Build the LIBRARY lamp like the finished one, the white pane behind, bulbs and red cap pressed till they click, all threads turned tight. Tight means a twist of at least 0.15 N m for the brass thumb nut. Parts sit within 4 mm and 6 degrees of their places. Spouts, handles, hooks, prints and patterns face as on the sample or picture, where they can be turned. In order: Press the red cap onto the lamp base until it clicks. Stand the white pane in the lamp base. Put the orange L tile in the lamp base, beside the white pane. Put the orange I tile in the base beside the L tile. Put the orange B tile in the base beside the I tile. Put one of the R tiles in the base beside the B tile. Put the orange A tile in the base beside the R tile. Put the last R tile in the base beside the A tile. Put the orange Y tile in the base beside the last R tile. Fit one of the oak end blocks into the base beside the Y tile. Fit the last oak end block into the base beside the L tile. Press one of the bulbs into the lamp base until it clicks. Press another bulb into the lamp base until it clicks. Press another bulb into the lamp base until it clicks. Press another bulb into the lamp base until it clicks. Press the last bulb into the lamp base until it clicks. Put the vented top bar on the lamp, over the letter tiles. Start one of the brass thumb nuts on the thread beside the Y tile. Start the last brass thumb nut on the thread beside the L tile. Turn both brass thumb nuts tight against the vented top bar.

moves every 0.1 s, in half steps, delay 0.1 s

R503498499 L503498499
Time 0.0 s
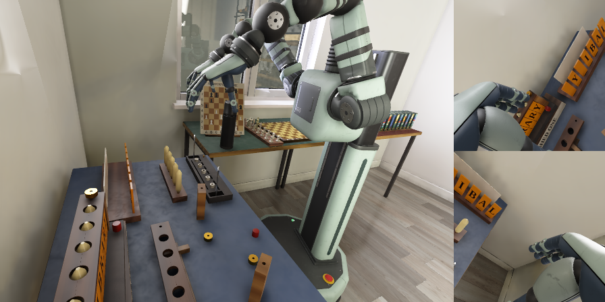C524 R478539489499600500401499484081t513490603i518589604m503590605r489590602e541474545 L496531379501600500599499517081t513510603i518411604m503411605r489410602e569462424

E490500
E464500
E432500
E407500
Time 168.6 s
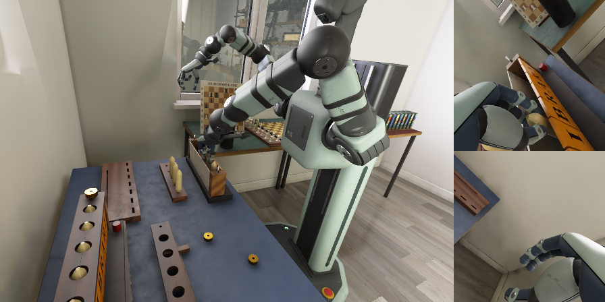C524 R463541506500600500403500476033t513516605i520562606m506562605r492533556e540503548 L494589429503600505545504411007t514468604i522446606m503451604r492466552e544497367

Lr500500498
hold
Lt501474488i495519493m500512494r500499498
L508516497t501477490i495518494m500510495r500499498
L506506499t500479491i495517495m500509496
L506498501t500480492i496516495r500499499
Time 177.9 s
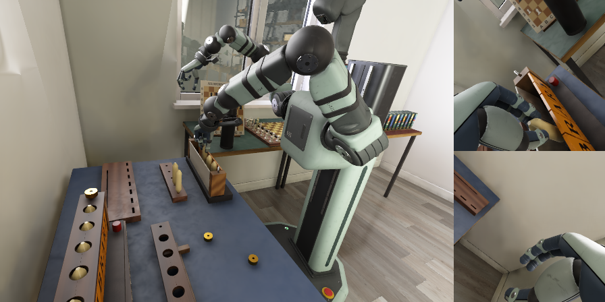C524 R462541506500600500403500476033t513516605i520562606m506562605r492533556e540503548 L490584441505600504545501411013t512474605i517449606m504449605r492466555e541497376

L502512500
L502512500
L502510498
L502506498
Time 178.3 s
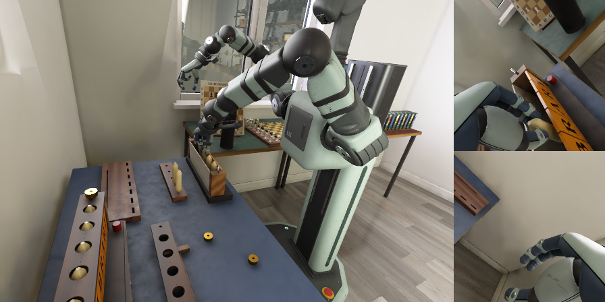C524 R462541506500600500403500476033t513516605i520562606m506562605r492533556e540503548 L490587441505600504545501411013t512474605i517449606m504449605r492466555e540498376

hold
hold
hold
L502504498t501489497i502506498m501503498
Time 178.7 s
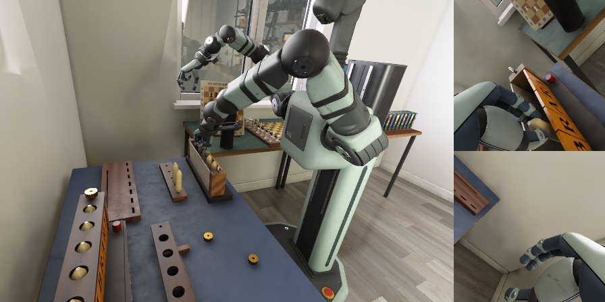C524 R462541506500600500403500476033t513516605i520562606m506562605r492533556e540503548 L490588441505600504545501411013t512474605i517449606m504449605r492466555e539499376

L502512496t502480493i501511496m501508496r500500498
L503514494t503473489i500514495m501511495
L505518495498500500500t504472487i498515494m500512494r500500497
L505524495t504471487m499513494
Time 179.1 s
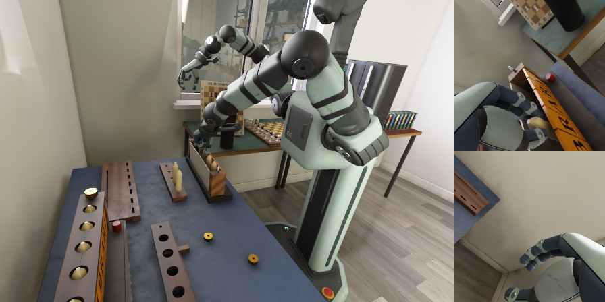C524 R463541506500600500403500476033t513516605i520562606m506562605r492533556e540503548 L490589441504600505545502411010t512473605i520450606m505449605r492466554e539499376

L505528493r500500498
Lr500500498
hold
Lr500500498
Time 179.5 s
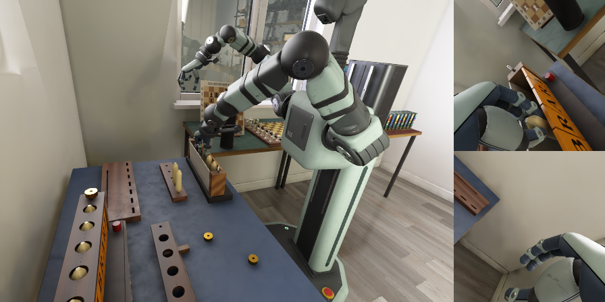C524 R463541506500600500403500476033t513516605i520562606m506562605r492533556e540503548 L490589441504600505545502411009t512471604i521450606m504449605r492466551e539500376

hold
Lt503475489m501512495r500499498
L502514496t503477490i497513495m501511495r500499498
L502506496t503479492i497512496m501510496
L502498500t502481493i497511496m500510496r500499499
L502492500t502482493m500509496
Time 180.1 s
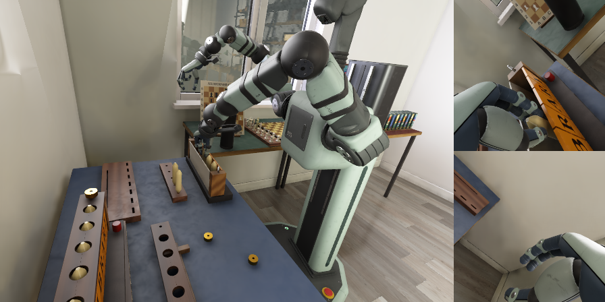C524 R462542506500600500403500476033t513516605i520562606m506562605r492533556e540503548 L490589441505600504545502411010t513471604i521449606m505449605r492465548e539499376

L502492500r500499499
L502492500t502485495i498509497m500507497
Lt502483495i498510497m500508497
Lt502483494
Lt501487495i499508497m500506497
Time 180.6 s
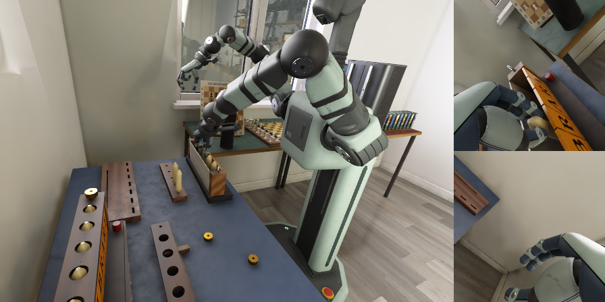C524 R462541506500600500403500476033t513516605i520562606m506562605r492533556e540503548 L490589441505600503545501411010t512472605i521449606m504449606r492464547e539499377

Lt500495499i499502499m500502499
Lt500501500i500499500m500499500
hold
Li500499500m500499500
Lt500500499i500499500m500499500
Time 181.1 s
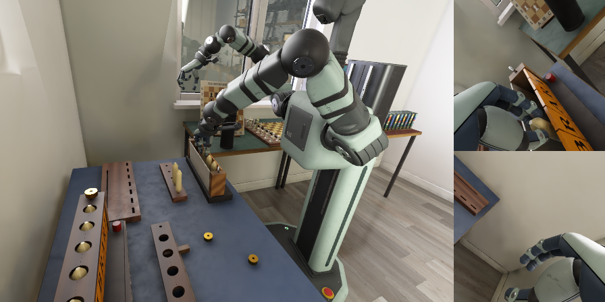C524 R462541506500600500403500476033t513516605i520562606m506562605r492533556e540503548 L490588441505600504545501411014t512475605i521448606m504448606r492464547e540498377

Lt500502499i500497499m500497499
Lt501506499i499493499m500494499r500501502
Lt501509500i499492500m500492500r500501504
Lt501506500m501495500r500501504
Lt500502500i500498500r500501505
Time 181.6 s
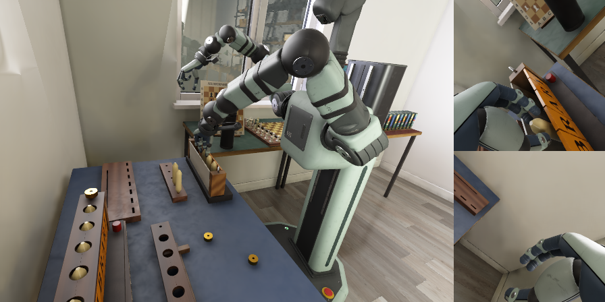C524 R462541506500600500403500476033t513516605i520562606m506562605r492533556e540503548 L490588441505600504545501411026t513480604i520442605m504442605r492465549e540498376

Lr500501504
L502498498r500501504
L502488498
L502474498
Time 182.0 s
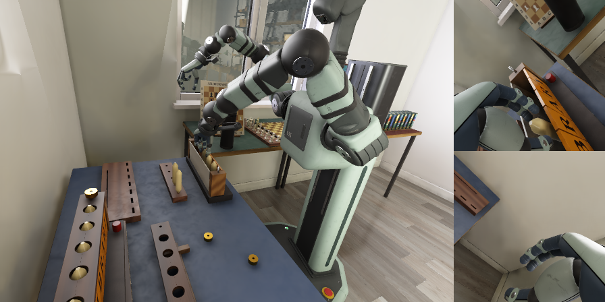C524 R462541506500600500403500476033t513516605i520562606m506562605r492533556e540503548 L490588441505600504545501411030t513482604i520440605m505440605r492466554e540498376

L497460494500496500500
L486452484500490502500
L466462463498478502500
L447480443498466504500
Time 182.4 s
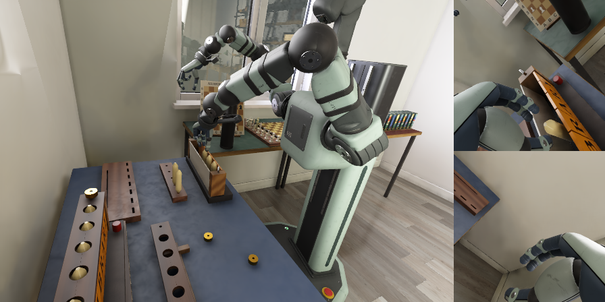C524 R462541506500600500403500476033t513516605i520562606m506562605r492533556e540503548 L488581440505600503548501412030t513482604i520440605m505440605r492466555e543495376

L436494431496460503500
L434502431496458503500
L441512438496462503500
L450518447496468501500
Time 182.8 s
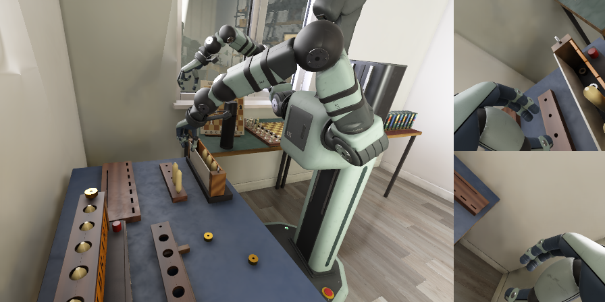C524 R462541506500600500403500476033t513516605i520562606m506562605r492533556e540503548 L477578428502600502568500426030t513482604i520440605m505440605r492466555e544495374

L472524466498480502500
L490526487498492502500
L501518496
hold
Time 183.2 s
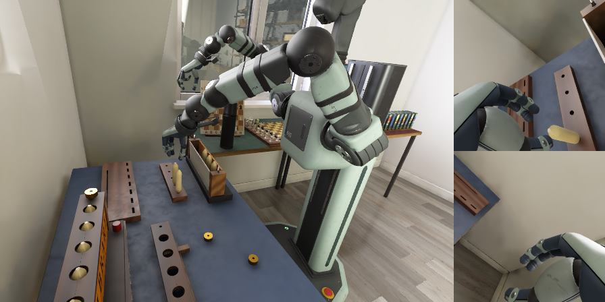C524 R462541506500600500403500476033t513516605i520562606m506562605r492533556e540503548 L468583419501600499581499441030t513482604i520440605m505440605r492466555e541498374

hold
hold
L502510498
L502522498
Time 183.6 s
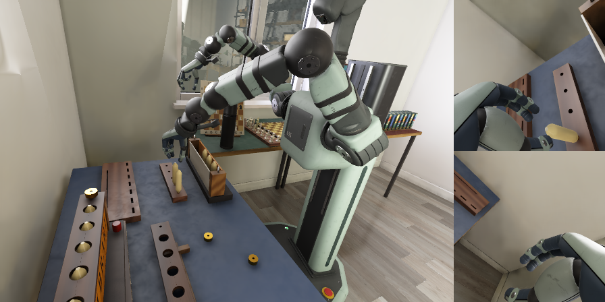C524 R462541506500600500403500476033t513516605i520562606m506562605r492533556e540503548 L468584419501600499581499441030t513482604i520440605m505440605r492466555e540498375

L502528498
L502528498
L502524500
L502518500502498500500e489516493
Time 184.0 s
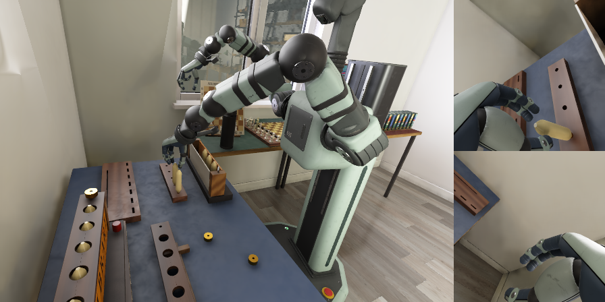C524 R462541506500600500403500476033t513516605i520562606m506562605r492533556e540503548 L468591419501600499581499441030t513482604i520440605m505440605r492466555e538501375

hold
L502502498500500500500
hold
hold
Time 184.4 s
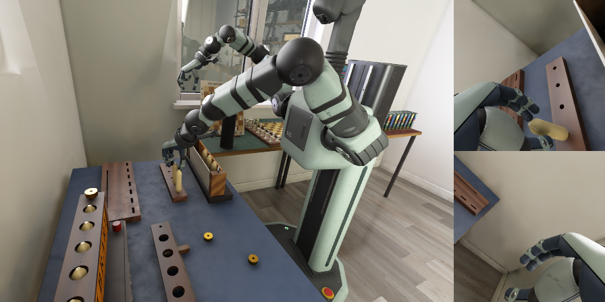C524 R462541506500600500403500476033t513516605i520562606m506562605r492533556e540503548 L468592419501600499581499442030t513482604i520440605m505440605r492466555e537502374

L502498498t500495500i498503500m498504500
Lt500493501m498504501
Lt501493501i499503501
Lt501493500i499503500m499504500
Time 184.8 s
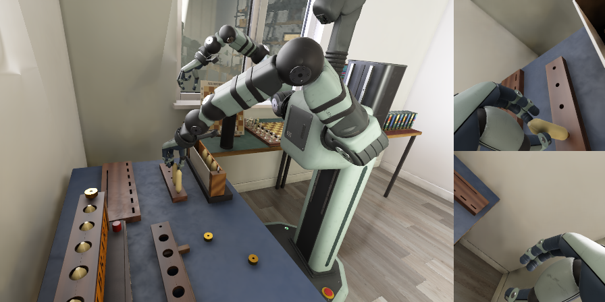C524 R462541506500600500403500476033t513516605i520562606m506562605r492533556e540503548 L468592419501600499581499442022t513477605i518442605m504443606r492466555e537502374

Li500503500m500504500
Li500504500m500505500
Li500504500m500504500
Lt500498500m500505499
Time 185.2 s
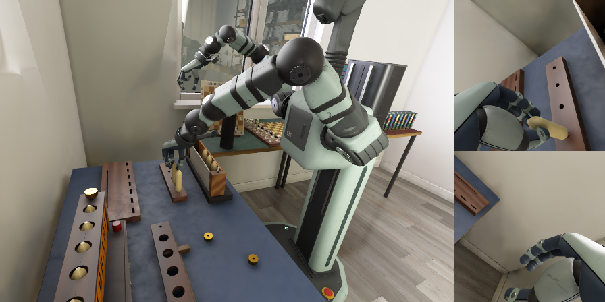C524 R462541506500600500403500476033t513516605i520562606m506562605r492533556e540503548 L468592419501600499581499442014t514473605i518445606m503447606r492466555e537502374

Lt500496499i499505499m501506498
Lt500494498m501507497
Lt499493498
Lt499491498
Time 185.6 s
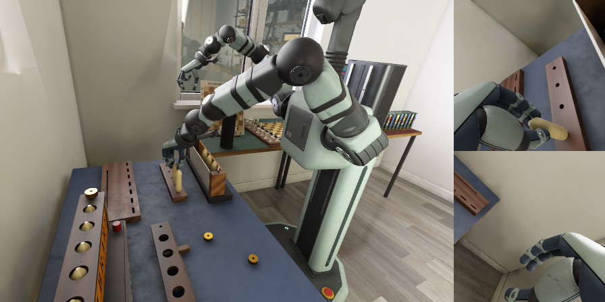C524 R462541506500600500403500476033t513516605i520562606m506562605r492533556e540503548 L468592419501600499581499442012t514474605i518448606m504451605r492466555e537502374

L502496498t499489497m500504498
L502488498
L502478500
L502472500
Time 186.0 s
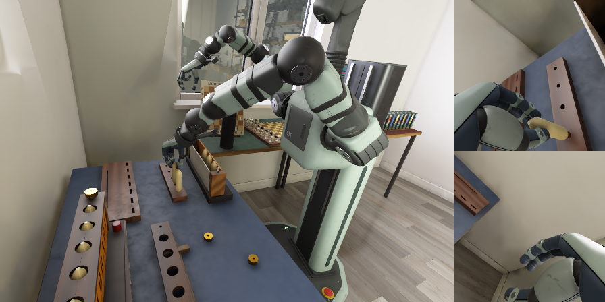C524 R462541506500600500403500476033t513516605i520562606m506562605r492533556e540503548 L468591419501600499581499442012t513473605i517447606m503450605r492466555e537502374

L502474498
L502484498
hold
hold
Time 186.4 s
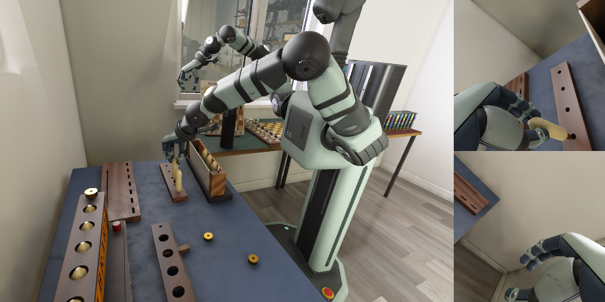C524 R462541506500600500403500476033t513516605i520562606m506562605r492533556e540503548 L468587419501600499581499442012t513473605i517447606m503450605r492466555e539500374

hold
L504480502502504500500
L507458507502508500500
L515438524502514500500
L527428544502522500500
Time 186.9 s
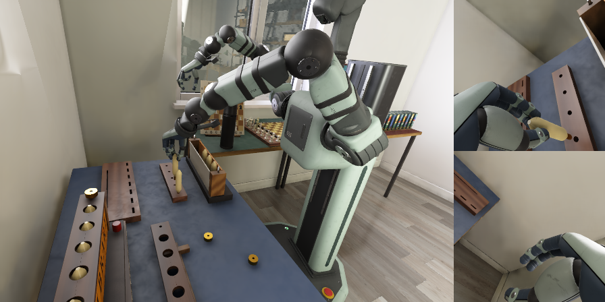C524 R462542506500600500403500476033t513516605i520562606m506562605r492533556e540503548 L468584420501600500580499440012t513473605i517447606m503450605r492466555e541498374

L538436565502528500500
L546450583502530500500
L549462589502532500500
L549470587502532500500
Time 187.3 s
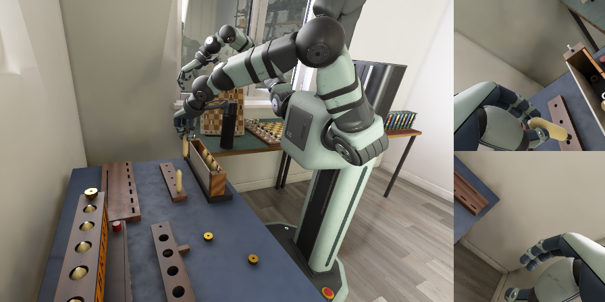C524 R462541506500600500403500476033t513516605i520562606m506562605r492533556e540503548 L475570433501600501567500425012t513473605i517447606m503450605r492466555e545492377

L544504580504530499500
L536540565504524499500
L521566537502516500500
L508574513500510500500
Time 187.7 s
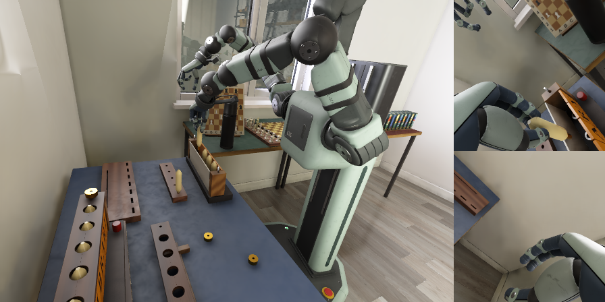C524 R462541506500600500403500476033t513516605i520562606m506562605r492533556e540503548 L484571450502600503549502413012t513473605i517447606m503450605r492466555e544493384

L504560501
L502540498
L502518498
hold
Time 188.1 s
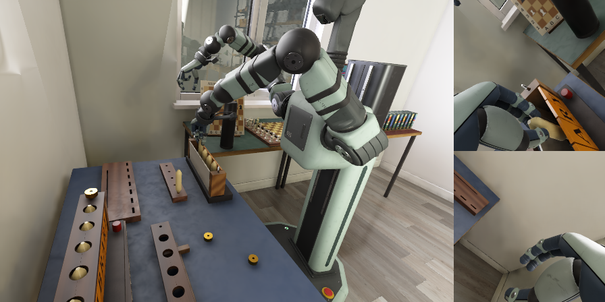C524 R462541506500600500403500476033t513516605i520562606m506562605r492533556e540503548 L486584452502600503545501411012t513473605i517447606m503450605r492466555e538498386

hold
hold
L502502498
L502506496502498498500
L502510496
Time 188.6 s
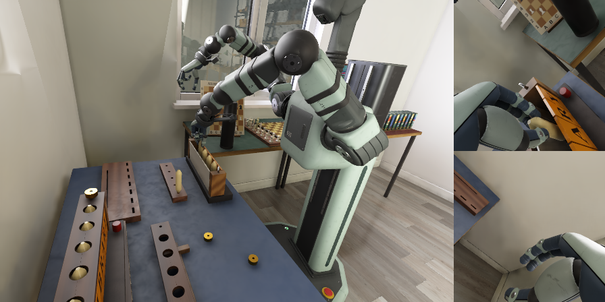C524 R462541506500600500403500476033t513516605i520562606m506562605r492533556e540503548 L486585452502600503545502411012t513473605i517447606m503450605r492466555e538498386

L502512498500500500500
L502512500
L502510498
Le493510495
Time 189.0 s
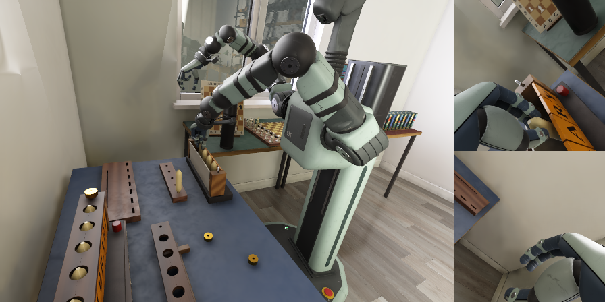C524 R462541506500600500403500476033t513516605i520562606m506562605r492533556e540503548 L486587452503600503545502411012t513473605i517447606m503450605r492466555e536500386

L502502498
hold
R502498498
Lt500494499i502504499m502502499
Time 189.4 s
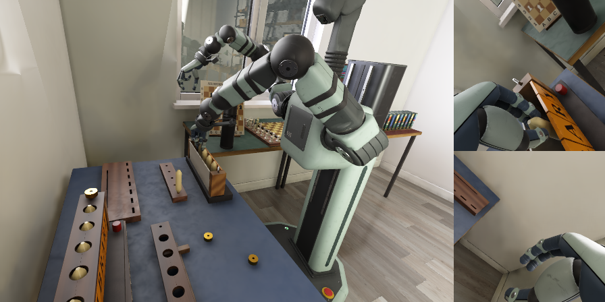C524 R462541506500600500403500476033t513516605i520562606m506562605r492533556e540503548 L486588452503600503545502411012t513473605i517447606m503450605r492466555e536501385

L502504498t501484495i501509497m501507497r500500498
L502510496t502474489i500514495m501512494
L503516494t503471486i498515494m500514493r500500497
L503520494
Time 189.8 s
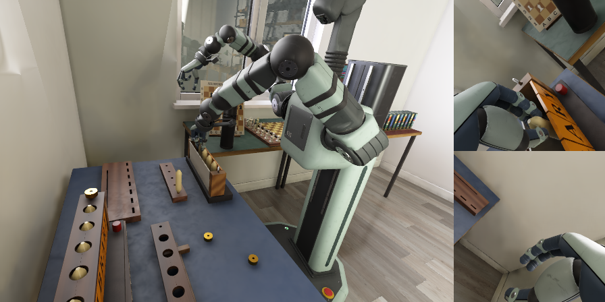C524 R462541506500600500403500476033t513516605i520562606m506562605r492533556e540503548 L486589452502600504545502411010t513472605i520448606m505450605r492466554e536501385

L505524495r500500498
L505528493t503473487r500500498
L507530493
Lr500500498
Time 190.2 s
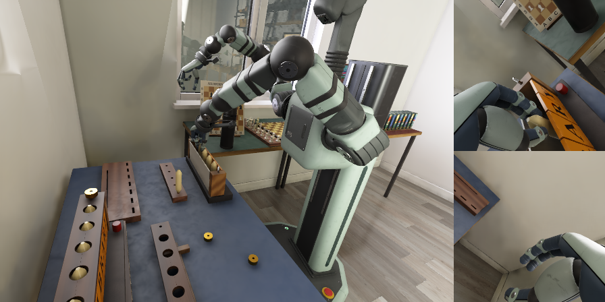C524 R463541506500600500403500476033t513516605i520562606m506562605r492533556e540503548 L485589452501600505545503411010t514471604i520448605m506449605r492466552e535502385

hold
Lr500500498
L507524495t502474489i498514495m498513494r500499498
L505516495t502477491i498512496m498512495
L504506497t502479492i498511496m499511495
L502498498t502481493m500510496r500499499
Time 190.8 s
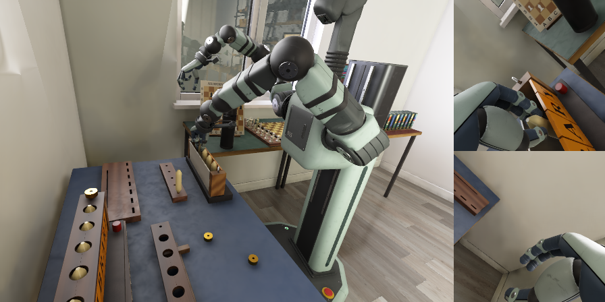C524 R463541506500600500403500476033t513516605i520562606m506562605r492533556e540503548 L485589452502600505545503411010t513471604i521448605m505449605r492466548e535502385

L502490500t501482493i498510496m500509496
hold
L502492500t501482494i498510497r500499500
Lt501483494
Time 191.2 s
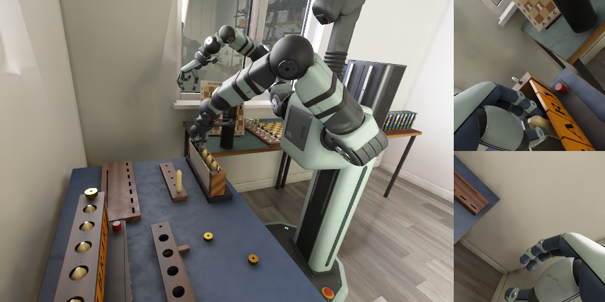C524 R462542506500600500403500476033t513516605i520562606m506562605r492533556e540503548 L485589452503600503545501411010t513472604i521448605m505449605r492465547e536501385

Li498509497m500508496
Lt501487496i498507498m500506498
Lt500495499i500502499m500502499
Lt500500499i501500500m500499500
Lt500500499i500499500
Lt500500499m500499500
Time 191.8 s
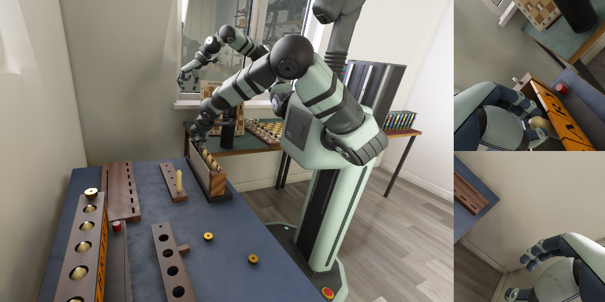C524 R462541506500600500403500476033t513516605i520562606m506562605r492533556e540503548 L485588452503600503545502411013t513473605i521447606m505448606r492464547e536501385

Lt501500500i500499500m500499500
Lt500502500i500497500m500497500
Lt500507500i500494499m500494499r500501502
Lt500508500i499493500m500493500r500501504
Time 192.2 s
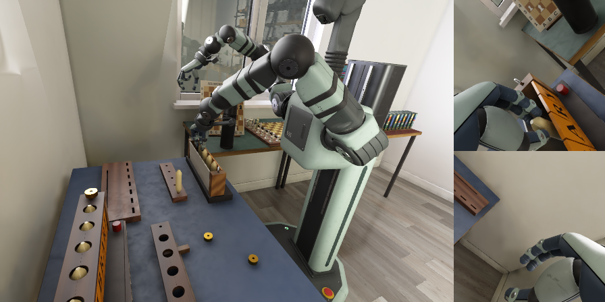C524 R462541506500600500403500476033t513516605i520562606m506562605r492533556e540503548 L485588452503600503545502411018t513475604i521445606m505446606r492464547e536501385

Lt500505500i499496500m500495500r500501504
Lr500501505
Lr500501504
L502496498r500501503
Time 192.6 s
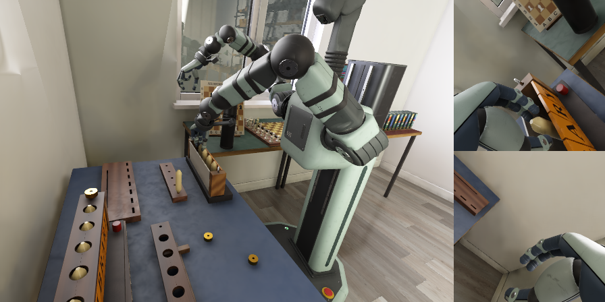C524 R462541506500600500403500476033t513516605i520562606m506562605r492533556e540503548 L485588452503600503545502411029t513481604i520440606m505440606r492465552e536501385

L502486498
L502472496r500500501
L500460486
L496454471
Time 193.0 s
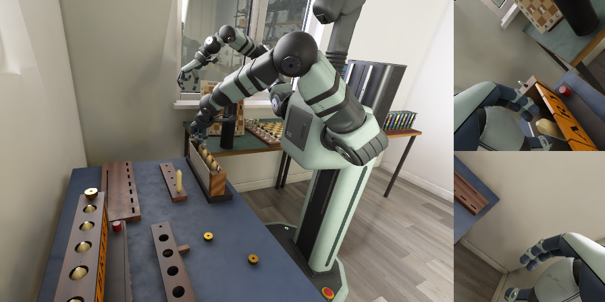C524 R462541506500600500403500476033t513516605i520562606m506562605r492533556e540503548 L485584452503600503545502411029t513482604i520440606m505440606r492466555e537499385

L487466444498502502500
L478482417
L474494404498504502500
L474498402498504502500
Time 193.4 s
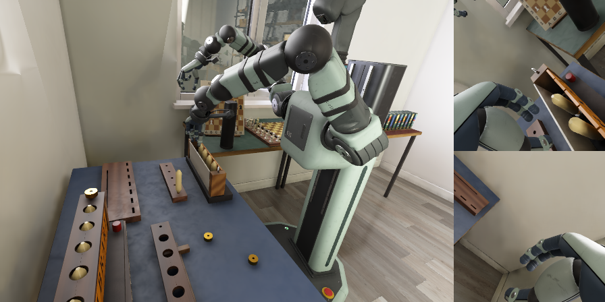C524 R462541506500600500403500476033t513516605i520562606m506562605r492533556e540503548 L481578438502600502544501410029t513482604i520440606m505440606r492466555e541496378

L476502402498504502500
L476504404498504502500
L477512410
L480518421498502502500
